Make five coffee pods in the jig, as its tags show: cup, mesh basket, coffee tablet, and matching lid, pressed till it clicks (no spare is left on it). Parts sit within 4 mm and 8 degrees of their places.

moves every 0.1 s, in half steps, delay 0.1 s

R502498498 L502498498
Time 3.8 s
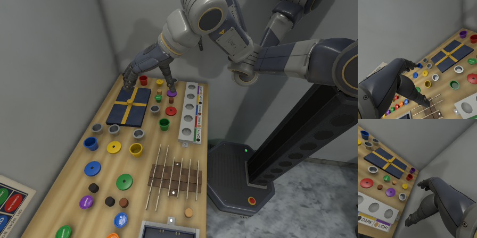C551 R513591428500600500401500515096t515488623i521606624m504606625r487607622l472604602e567592380 L484576338500600500599500485096t515512623i521394624m504394625r487393622l472396602e556570368

hold
Li501500500r500511501l500502501
R502500500 L502500500i502500500m501500500r500542494l502524507
Li502500500m502500500r502563467l506554496
Lr503551448l507561468
Ll504537454
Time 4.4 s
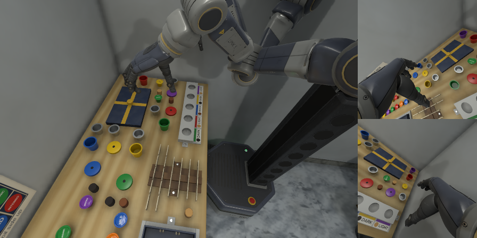C551 R513591428500600500401500515096t515488623i521606624m504606625r487607622l472604602e567592380 L483576338500600500599500485096t515512623i523395624m505394625r488437614l474423609e556570368

Ll502511463
Ll500500483
Lr500500495l501500495
Ll500500498
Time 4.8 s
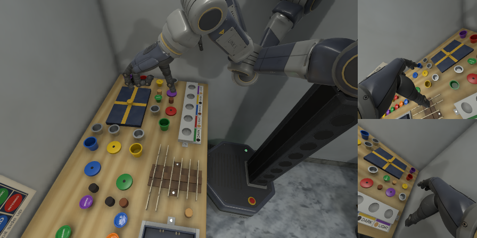C551 R513591428500600500401500515096t515488623i521606624m504606625r487607622l472604602e567592380 L484576338500600500599500485096t515512623i523394624m506394625r490460571l479461562e556570368

Ri501500500r500489501l500498501 Lr500499497
Ri502500500m501500500r500458494l502476507
Ri502500500m502500500r502437467l506446496
Rm502500500r503449447l507439468
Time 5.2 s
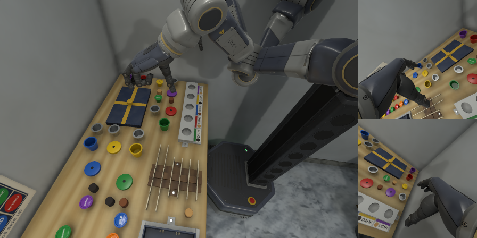C551 R513591428500600500401500515096t515488623i522605624m504606625r487590622l472598605e567592380 L483576338500600500599500485096t515512623i523394624m506394625r490460567l479461560e556570368

Rr502476456l505461455
Rr501496479l501489465
Rl500501484
Rr500500498l500501494
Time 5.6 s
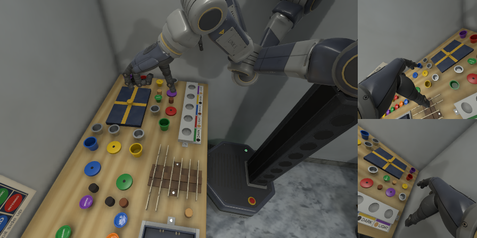C551 R513591428500600500401500515096t515488623i523606624m506606625r490539571l479538566e567592380 L484576338500600500599500485096t515512623i523394624m506394625r490460567l479461560e556570368

Rr500501496l501500497 Le494514487
L502498498e486534470
Rr500500498 Le479546457
Rr500500499 Le480546453
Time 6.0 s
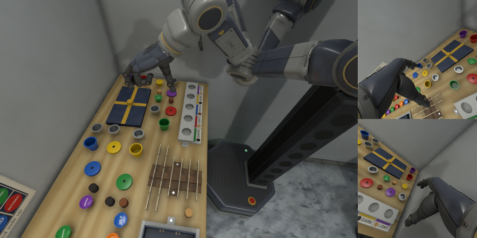C551 R513591429500600500401500515096t515488623i523606624m506606625r490540567l479539560e567592380 L484576338500600500599500485096t515512623i523394624m506394625r490460567l479461560e555574365

Le480540451
R498500498500502500500t500505501i500492501m500495500 L504504502t500495501i501508501m500505500e486536454
R487508490500508500500t500512501i500485501m500488500 L507524511500506500500t500488501i501515501m500512500e506536469
R474516481500516502500i501486501m500488500 L510546519502514502500i500514501m500512500e526546467
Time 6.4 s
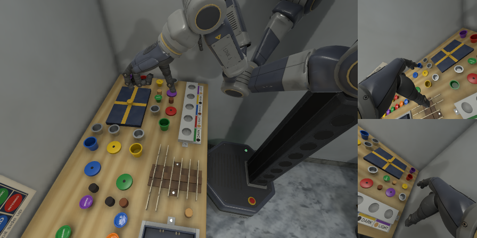C551 R513591428500600500401500516096t515489623i523603625m506605625r490540566l479539560e567592380 L484576338500600500599500485096t515511623i523397625m506395625r490460567l479461560e551583355

R457524470502524502500t500513500i501489500m500488500 L514570532502522502500t500487500i500511500m500512500e546560460
R444530465502532500500t500513500i500490500m500488500 L515588538502526500500t500493500i500504500m500511500
R438532462500534500500t500507500i500496500m500489500 L517596542502528500500t500493500i500504500m500505500
R438532462500534502500t500506500i500496500m500495500 L517594542502526502500t500498500i500499500m501500500
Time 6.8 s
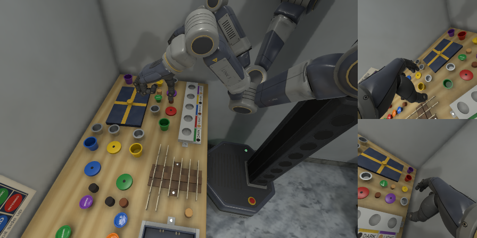C551 R504596423500600501406500533067t515505624i524586626m506589625r490540566l479539560e573593376 L486591345500600500595500470069t515496624i524413626m506411625r490460567l479461560e561595347

R438532462502536502500t500502500i500499500m501500500l500500499 L515584538500524502500t500493500i500503500m500501500r500500498l500500499
R439532460502536502500t500507500i500496500m500499500r500501498l500500498 L512568530500520502500t500499500i500499500m500501500r500500499l501500500
R439534460500534502500t500502500i500499500r500501500l500500499 L508538515t500495500i500502500m500503500l500500499
R440532462500534502500t500506500i500497500m500495500r500500499l500500499 Lt500501500r500500501l500500501
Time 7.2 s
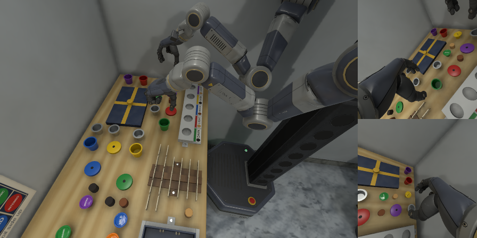C551 R490604414500600501418499557057t515511624i524582626m506584625r490540566l479539559e574591372 L489610353499600500588501453062t515491624i524414626m506413625r490460565l479461559e573604338

R448528469500530502500t500498500i500501500m500499500r500500501l500500501
R459522475500524502500
R479512487500514502500
R496502498
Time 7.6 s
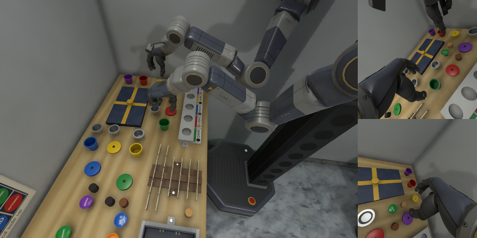C551 R477611407500600501433499574054t515513624i524582626m506582625r490540566l479539559e568586371 L489611354498600501588502452061t515491624i524415626m506415625r490460566l478461560e574605337

hold
hold
hold
hold
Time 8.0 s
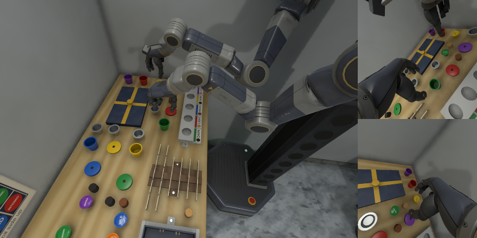C551 R477611406499600501434499575056t515511624i524582626m506582625r490540566l479539560e568586371 L489611353498600501588502452061t515491624i524415626m506415625r490460566l478461560e574605337

R504500501
hold
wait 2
B501504505
B502514519
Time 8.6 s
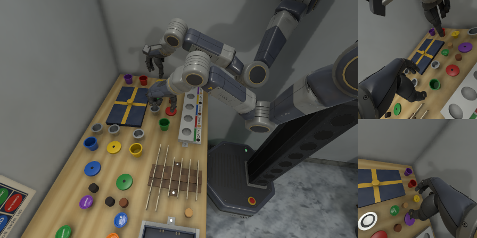C551 R477611406499600501434499575056t515511624i524582626m506582625r490540566l479539560e568586371 L489611353498600501588502452061t515491624i524415626m506415625r490460566l478461560e574605337

B503526537
B503536551
B503542559
B504544561
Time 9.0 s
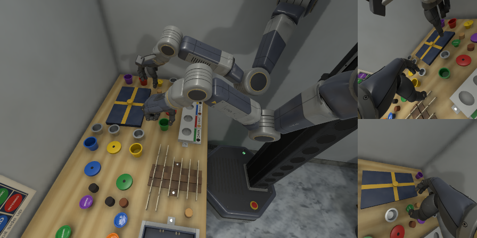C551 R470611383499600500427499568056t515511624i524582626m506582625r490540566l479539560e565586356 L487611332498600500592501461061t515491624i524415626m506415625r490460566l478461560e574604323

B504540556
B503532545
B502521529
B501508512
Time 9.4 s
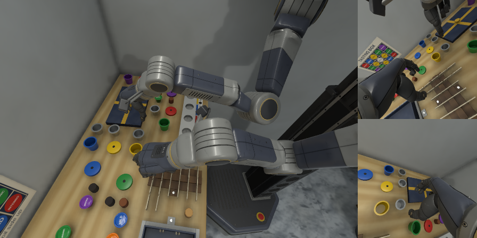C551 R465611338499600501416498555056t515511624i524582626m506582625r490540566l479539560e562586330 L490611291498600501597502478061t515491624i524415626m506415625r490460566l478461560e577605299

hold
hold
hold
hold
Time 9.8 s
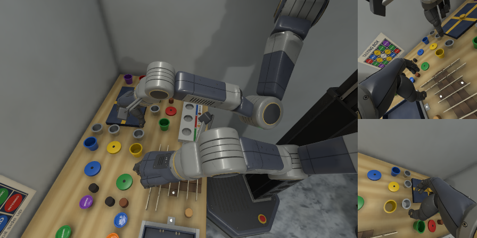C551 R465611336499600501415499553056t515511624i524582626m506582625r490540566l479539560e562586327 L491611289498600500598502479061t515491624i524415626m506415625r490460566l478461560e577604296

hold
hold
hold
hold
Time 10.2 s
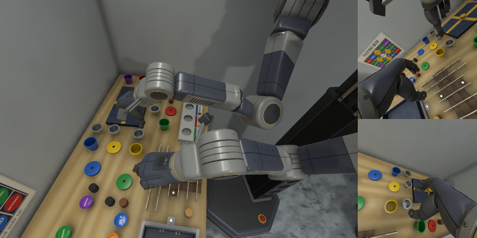C551 R465611334499600501415498553056t515511624i524582626m506582625r490540566l479539560e562586327 L491611287498600500598502480061t515491624i524415626m506415625r490460566l478461560e577605296

hold
hold
Le499502492
Le498506482
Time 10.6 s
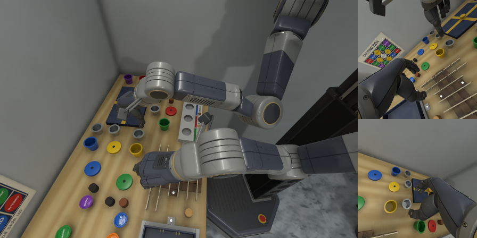C551 R464611335499600501415499553056t515511624i524582626m506582625r490540566l479539560e562586327 L491611288498600500598502479061t515491624i524415626m506415625r490460566l478461560e577605295

Le499506478
R500500514500498500500 L502502512
R497504536500496500500 L502508533
R494510566500492500500 L500514561500502500500
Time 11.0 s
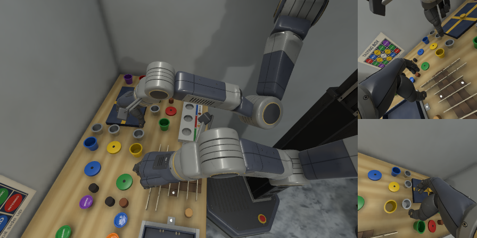C551 R464611336499600501415498553056t515511624i524582626m506582625r490540566l479539560e562586327 L491611288498600500598502480061t515491624i524415626m506415625r490460566l478461560e578606292

R490512591500490500500 L499518585500504500500
R488514605500488500500 L497522598500504500500
R488514609500488500500e474512529 L497524600500504500500
R486514609500488502500e470508528 L499522601500504500500
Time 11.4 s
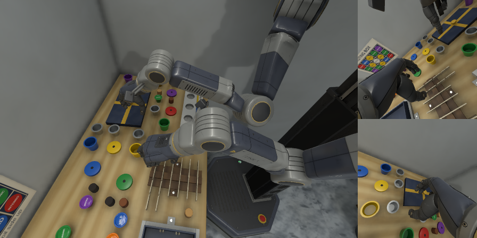C551 R462614354499600501411499546056t515511624i524582626m506582625r490540566l479539560e559590333 L490616305499600500597501477061t515491624i524415626m506415625r490460566l478461560e581606294

R488514607500488502500 L499522601500504502500
R488514607500488500500 L499522599500504502500
R488514605500488500500 L499524599502504500500
R488514605500488502500 L499524599502504500500
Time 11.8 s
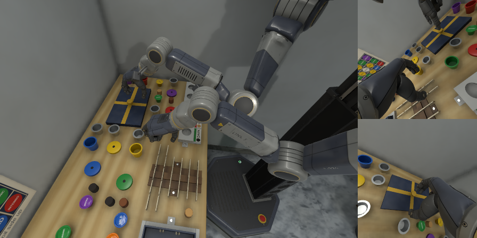C551 R458617378499600500407499538056t515511624i524582626m506582625r490540566l479539560e551592341 L490621328498600500597501474061t515491624i524415626m506415625r490460566l478461560e581605298

R488514605500488502500 L499526599500504500500
R488514605502488500500e449488550 L498526591
R486512605502488500500e447482554 L500526579502502502500
R487510597500488502500e450482558 L501518553502502502500
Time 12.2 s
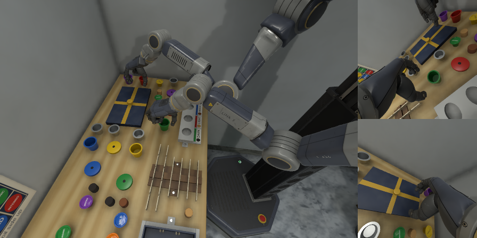C551 R455621402499600500404499529056t515511624i524582626m506582625r490540566l479539560e541591351 L489627349499600500596501472061t515491624i524415626m506415625r490460566l478461560e579601305

R491510588500488502500e460484557 L501506522
R496506560
R501500524502498500500
R502498502
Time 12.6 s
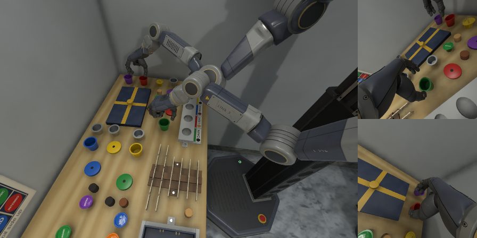C551 R453624421499600499402499522056t515511624i524582626m506582625r490540566l479539560e531587363 L489630357498600500596502471061t515491624i524415626m506415625r490460566l478461560e578600307

hold
hold
hold
hold
R503498494 L504498497
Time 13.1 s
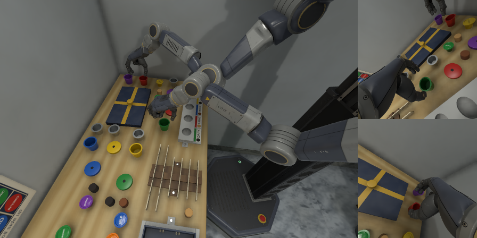C551 R453624422499600500402499521056t515511624i524582626m506582625r490540566l479539560e531587364 L489630357498600500596502471061t515491624i524415626m506415625r490460566l478461560e578600307

hold
hold
hold
hold
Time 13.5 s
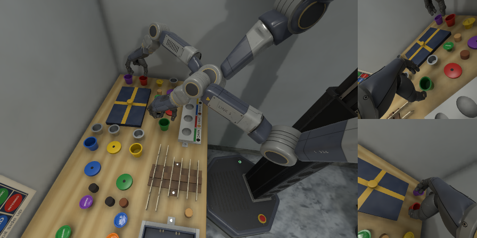C551 R453624421499600500402499521056t515511624i524582626m506582625r490540566l479539560e532588363 L489630356498600500596502471061t515491624i524415626m506415625r490460566l478461560e578600307

L500496500
L498492502
L496488501502500502500e487500492
L496486503e478502481
L496486503504500502500e475502477
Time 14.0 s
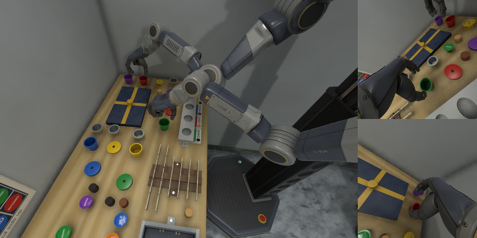C551 R453624421499600500402499521056t515511624i524582626m506582625r490540566l479539560e532588363 L488628357498600501596503471061t515491624i524415626m506415625r490460566l478461560e577600307

L496488503e473502474
L498492502502500502500e470500470
L502496500e470500468
L506504497500500500500e474500468
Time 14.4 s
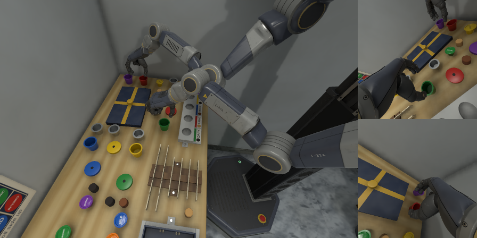C551 R453624421499600500402499521056t515511624i524582626m506582625r490540566l479539560e532588363 L487626358496600502596505471061t515491624i524415626m506415625r490460566l478461560e571600301

L509510495498500498500e476500469
L509512493499500496500e479500473
L509512491e485500478
L507508493498500498500e488500482
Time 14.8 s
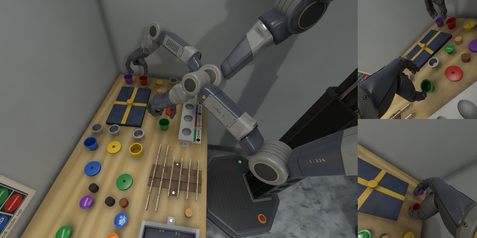C551 R453624421499600500402499521056t515511624i524582626m506582625r490540566l479539560e532588363 L488628357497600501596503471061t515491624i524415626m506415625r490460566l478461560e566601294

L505504495e491498491
hold
L504500499
hold
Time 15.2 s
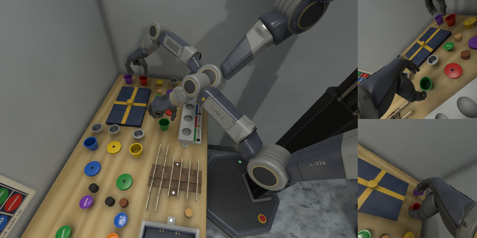C551 R453624421499600500402499521056t515511624i524582626m506582625r490540566l479539560e532588363 L489630356498600501596502471061t515491624i524415626m506415625r490460566l478461560e565601291

hold
R502482498 L502484498
R502466498 L502466498
R502462498 L500452500
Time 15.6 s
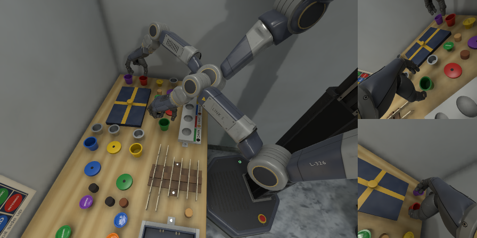C551 R453623421499600500402499521056t515511624i524582626m506582625r490540566l479539560e531587363 L489629356498600501596502471061t515491624i524415626m506415625r490460566l478461560e565601291

R502468498 L502446500
R502480500 L502452498
L502468498
L502484498
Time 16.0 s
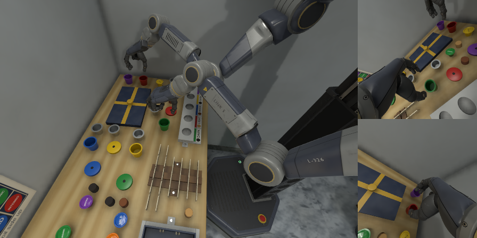C551 R453616421499600500402498521056t515511624i524582626m506582625r490540566l479539560e529585363 L489618356498600501596502471061t515491624i524415626m506415625r490460566l478461560e561598294

L502494498
hold
hold
R502500498
R502508498e498508498 L502510498e498510500
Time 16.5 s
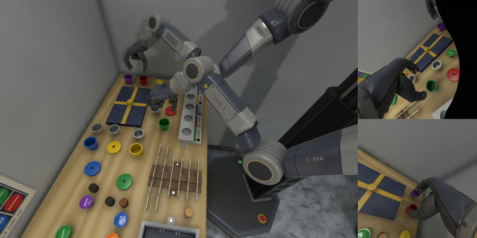C551 R453616421499600500402499521056t515511624i524582626m506582625r490540566l479539560e529585363 L489616356499600501596502471061t515491624i524415626m506415625r490460566l478461560e561598294

R502524498e498524498 L502526498e498526500
R502534498e498536500 L502536498e498538500
R502534498e498536500 L502534498e498538500
R502524498e498526500 L502524498e498528500
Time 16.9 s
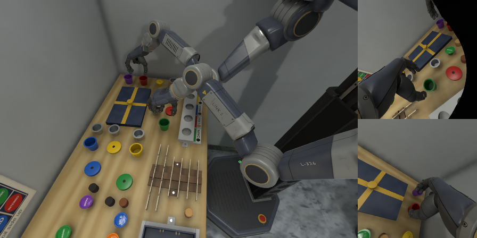C551 R453623421499600500402499521056t515511624i524582626m506582625r490540566l479539560e529590363 L489623356499600500596501471061t515491624i524415626m506415625r490460566l478461560e561603294

hold
L502500498
hold
hold
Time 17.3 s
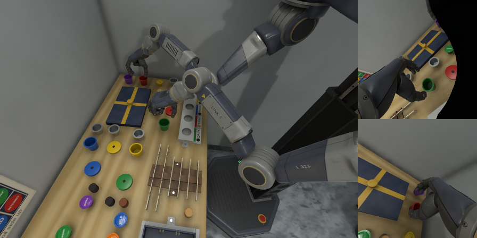C551 R453625421499600500402498521056t515511624i524582626m506582625r490540566l479539560e529594363 L489625356498600501596502471061t515491624i524415626m506415625r490460566l478461560e561607294

R500500498
R505500493t500497500i500503500m500503500 L505498495t500496500i500504500m500504500
R515498476500496502500 L517498476500504500500i500501500m500502500r500500499l500500499
R528498453500490502500 L532498456500508500500t500492500i500503500m500503500r500500497l501500497
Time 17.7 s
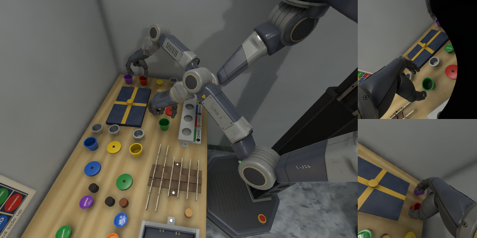C551 R453625420498600500402498521058t515510624i524584626m506584625r490540566l479539560e530594363 L489625356498600500596502471058t515490624i524417626m506417625r490460566l478461560e561607293

R541498429500486500500 L547496431500510500500t500498500i500501500r499500500l501500500
R550500410500484500500 L557496415500512500500t500495500i500504500m500504500r500500499l500500499
R555500404500482500500e564534458 L560498409500514500500t500502500i500501500m500501500r500500502l500500501
R555500404500482498500e565530464 L562498411500514500500r500500501l500500501
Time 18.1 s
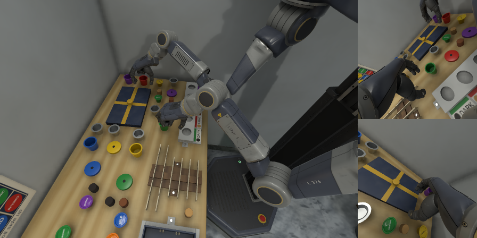C551 R462625403497600500401497510061t515509624i524585626m506585625r490540566l479539560e540601355 L500624340498600501593502463050t515485624i524419626m506420625r490460565l479461559e571614284

R554500406500482498500e570530473 L562498411498512500500
R552502406498480500500e575530481 L560498411498514500500
R552502406498480500500e576528492 L562498411500514498500
R554502406500482498500e577528500 L560498413500512498500
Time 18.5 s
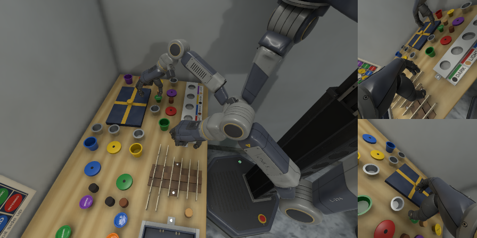C551 R474626383497600500400497495061t515509624i524585626m506585625r490540566l479539560e556608349 L513624320498600501588502453053t515487624i524419626m506419625r490460566l479461560e588619275

R554506406500482498500e577526510 L552498422498512500500
R550512410498482500500e574524522 L544498439498510500500
R544518421498484500500 L524498467
R536520438498488500500
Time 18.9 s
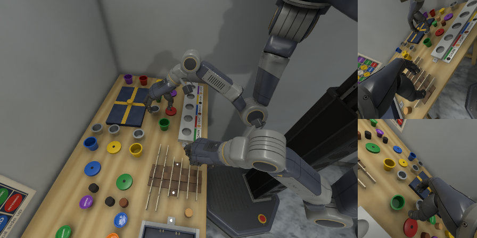C551 R485627362497600500402498482061t515509624i524585626m506585625r490540566l479539560e574614352 L524624305498600501585502447053t515487624i524419626m506419625r490460566l479461560e604619273

R518512466498494500500
hold
R502500500
hold
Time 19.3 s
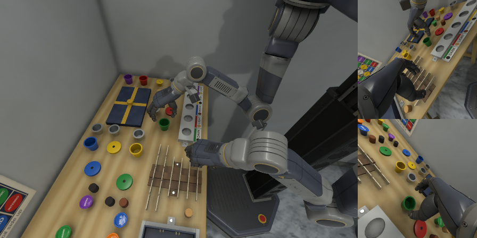C551 R489630356498600499403498478061t515509624i524585626m506585625r490540566l479539560e581617358 L524624305498600501585502447053t515487624i524419626m506419625r490460566l479461560e604619273

hold
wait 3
R500498500
R498494500
R496492501502500502500e491502505
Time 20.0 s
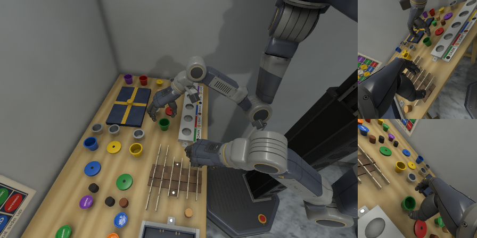C551 R489630356498600499403498478061t515509624i524585626m506585625r490540566l479539560e581617357 L524624305498600501585502447053t515487624i524419626m506419625r490460566l479461560e604619273

R492488503501500504500e492504517
R489486505499500504500e490504519
R490486503499500504500e488504519
R492486503501500504500e489506521
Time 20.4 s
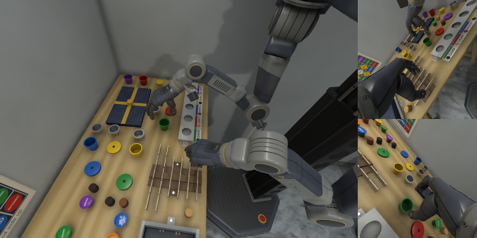C551 R486627356495600500403495478061t515509624i524585626m506585625r490540566l479539560e578617361 L524624305498600501585502447053t515487624i524419626m506419625r490460566l479461560e604619273

R491486505501500504500e491504525
R493490505501500504500e492504527
R498494504e494506529
Re496506530
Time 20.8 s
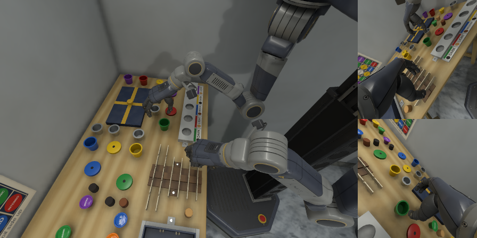C551 R484625357493600501403493478061t515509624i524585626m506585625r490540566l479539560e576618367 L524624305498600501585502447053t515487624i524419626m506419625r490460566l479461560e604619273

R504500501e498504528
R506506499500500498500e500504528
R508510499e503502525
R512510498499500496500e505502521
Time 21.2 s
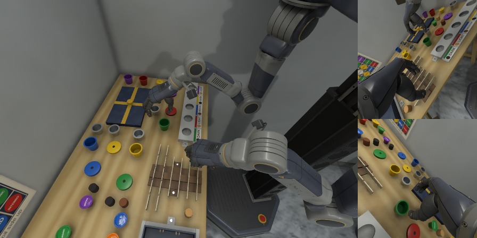C551 R485625357493600501403494478061t515509624i524585626m506585625r490540566l479539560e576619371 L524624305498600501585502447053t515487624i524419626m506419625r490460566l479461560e604620273

R515510496499500496500e506502519
R513512496499500496500e506500517
R513510496e506500513
R511508495498500498500e505500509
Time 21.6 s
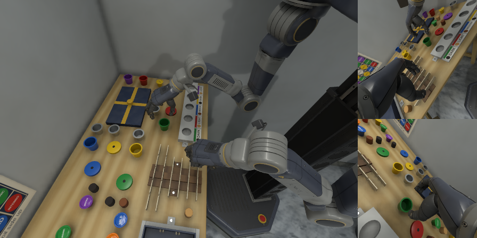C551 R487628357496600500403497478061t515509624i524585626m506585625r490540566l479539560e578619376 L524624305498600501585502447053t515487624i524419626m506419625r490460566l479461560e604619273

R509506495498500498500e503500506
R506504497500500498500
hold
hold
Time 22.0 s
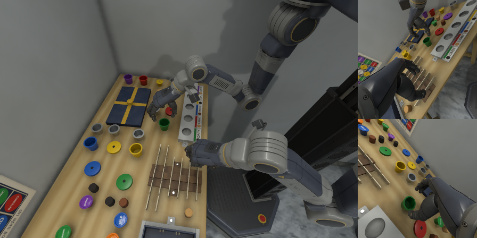C551 R489630356498600500402498478061t515509624i524585626m506585625r490540566l479539560e579619377 L524624305498600501585502447053t515487624i524419626m506419625r490460566l479461560e604619273

hold
hold
R502518502
R501538504
R502552502
